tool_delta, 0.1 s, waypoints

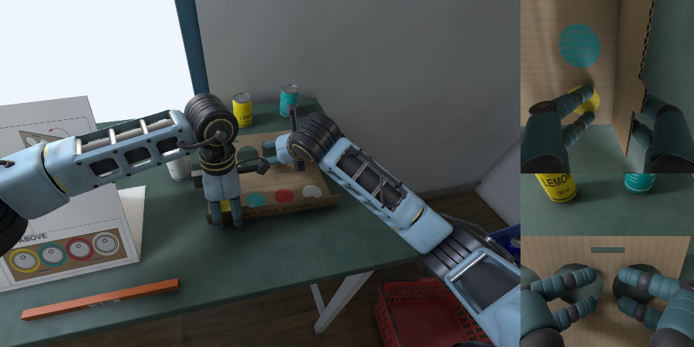R 64 453 485, -13 75 64, 98 1 20, 20, tips 19 -18 109, 19 19 109, -19 19 108, -19 -19 108. L -70 453 301, 2 100 -7, 21 -7 -97, 33, tips 18 26 131, 19 -24 131, -19 -24 131, -19 24 131. Base. Head -12 48. Camera 472, 0 74 67, 100 0 0

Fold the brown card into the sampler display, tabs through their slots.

R501500498500515498485t500512490i500482485m500483488r500519487 L500502508500500500516t500506500i500489500m500489500r500508500 B500500500 E504500
